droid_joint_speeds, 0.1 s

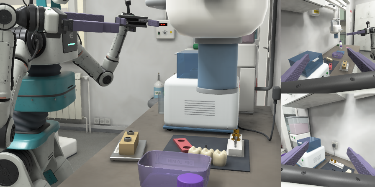R joints 1 40 74 138 -75 86 5, 343 -363 1220, 89 45 -7, 43 -88 -18, 128. L joints 30 40 20 125 -67 78 -13, 395 174 1230, 35 -93 -7, -93 -35 7, 128. Torso joints 344. Base. Camera 512 -1358 1203, -8 98 -17, 100 8 -1

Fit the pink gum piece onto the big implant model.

[-0.02, 0.13, -0.39, -0.20, 0.01, 0.01, -0.37, 0.31, 0.00, 0.00, -0.01, -0.01, 0.00, 0.00, 0.00, 0.00, 0.000, 0.000, 0.000, 0.00]
